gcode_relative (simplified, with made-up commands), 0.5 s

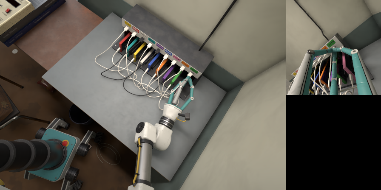R 554 -604 145, 99 -14 6, 1 -32 -95, 0, tips 0 -5 199, 4 -1 196, 0 5 199. Base. Camera 180 -464 841, 32 3 -95, 33 -94 8

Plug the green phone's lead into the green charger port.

G91 G1 X0.7 Y0.0 Z0.2 A0.0 B0.0 C0.0 S20.8
